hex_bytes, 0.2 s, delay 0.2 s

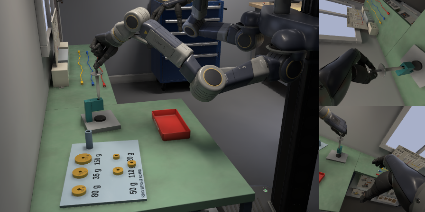R 31 270 1484, -19 95 -24, -98 -21 -6, 96, tips 15 -12 123, 21 106 124, 4 106 125, -13 107 122, -28 104 102. L -222 352 1201, -59 78 -20, 35 3 -94, 0, tips 15 -37 125, 16 -56 126, 7 -44 69, -10 -41 61, -22 -40 56. Base. Camera 583, 0 39 92, 100 0 0

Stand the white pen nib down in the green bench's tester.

8008008008008008000008008008008008008008008008008008008008008008008738088958208107E8FFF800800800800800800800800800800800800800800800800800800
